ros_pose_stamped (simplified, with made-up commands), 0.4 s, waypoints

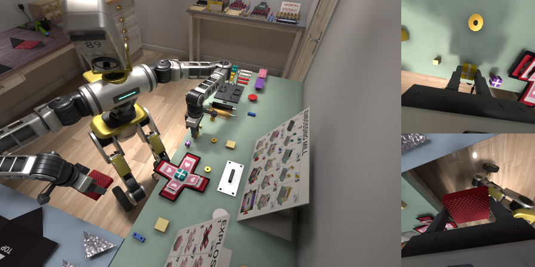R 310 -282 104, -12 28 -95, -92 -39 0, 86. L 307 203 38, 0 0 -100, 46 -89 0, 29. Base. Camera 832 -266 774, -50 48 -72, 67 74 2
right_pose: {position: {x: 0.3100, y: -0.2819, z: 0.1040}, orientation: {x: -0.824, y: 0.546, z: 0.129, w: 0.084}}
right_gripper: {position: 0.0862}
left_pose: {position: {x: 0.3071, y: 0.2028, z: 0.0381}, orientation: {x: -0.971, y: -0.239, z: -0.002, w: 0.001}}
left_gripper: {position: 0.0291}
base: {forward: 0.0000, left: 0.0000, turn_left: 0.000}

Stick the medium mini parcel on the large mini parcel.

right_gripper: {position: 0.0838}
left_pose: {position: {x: 0.3161, y: 0.1909, z: 0.0850}, orientation: {x: -0.972, y: -0.234, z: 0.000, w: 0.003}}
left_gripper: {position: 0.0263}
base: {forward: 0.0001, left: 0.0000, turn_left: 0.000}
